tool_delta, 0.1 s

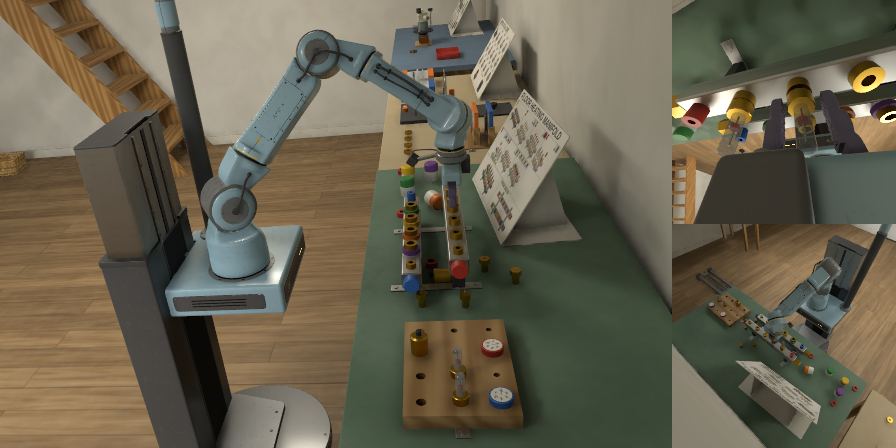R 205 631 1379, -1 100 0, -15 0 -99, 36. Base. Camera 1591, -5 44 90, 99 11 0

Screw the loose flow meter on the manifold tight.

R492502500501500447500
